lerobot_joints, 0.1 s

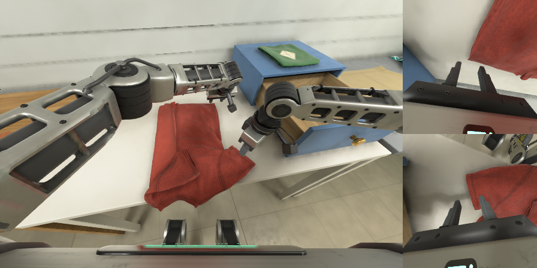R joints 80 50 -93 124 76 -81 32, 363 -156 829, 6 6 -100, -67 74 0, 42. L joints 84 -12 -103 44 61 -67 77, 618 -66 836, 54 9 -84, -17 99 0, 40. Torso joints 350. Base. Head 0 52. Camera 116 0 1217, 62 0 -78, 0 -100 0
{"right_j1.pos": 80.1, "right_j2.pos": 50.2, "right_j3.pos": -93.1, "right_j4.pos": 123.7, "right_j5.pos": 76.1, "right_j6.pos": -80.6, "right_j7.pos": 32.4, "right_grip.pos": 38, "left_j1.pos": 84.1, "left_j2.pos": -12.3, "left_j3.pos": -102.7, "left_j4.pos": 44.4, "left_j5.pos": 61.0, "left_j6.pos": -67.1, "left_j7.pos": 76.8, "left_grip.pos": 36, "t1.pos": 350.4, "forward.pos": 0.0, "left.pos": 0.0, "turn_left.pos": 0.0, "pan.pos": 0.1, "tilt.pos": 51.6}

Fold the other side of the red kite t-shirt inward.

{"right_j1.pos": 78.3, "right_j2.pos": 49.7, "right_j3.pos": -94.0, "right_j4.pos": 122.8, "right_j5.pos": 73.8, "right_j6.pos": -79.2, "right_j7.pos": 32.2, "right_grip.pos": 38, "left_j1.pos": 81.8, "left_j2.pos": -14.1, "left_j3.pos": -103.2, "left_j4.pos": 41.0, "left_j5.pos": 59.9, "left_j6.pos": -65.8, "left_j7.pos": 77.1, "left_grip.pos": 36, "t1.pos": 350.5, "forward.pos": 0.0, "left.pos": 0.1, "turn_left.pos": 0.0, "pan.pos": 0.1, "tilt.pos": 51.6}
